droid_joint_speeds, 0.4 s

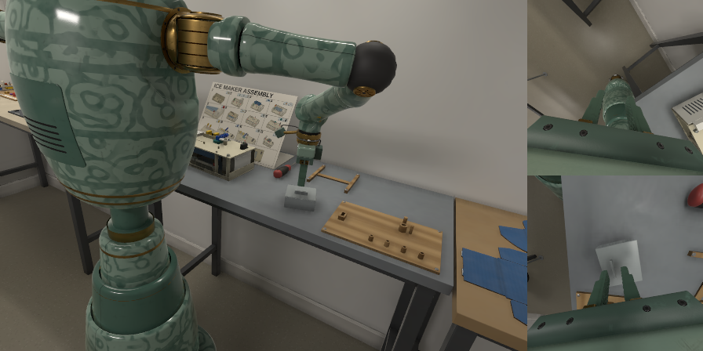R joints 92 77 -120 120 94 -74 -43, 326 -372 945, -1 1 -100, 94 35 -1, 22. L joints 97 98 -111 138 104 -93 107, 254 387 1023, 0 0 -100, 61 -79 0, 38. Torso joints 428. Base. Camera -461 -666 1332, 80 43 -42, 50 -86 7

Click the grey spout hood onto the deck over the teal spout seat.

[-0.05, 0.00, -0.01, -0.04, -0.06, 0.05, -0.03, 0.80, 0.00, 0.00, 0.00, 0.00, 0.00, 0.00, 0.00, 0.65, 0.000, 0.000, 0.000, 0.000]
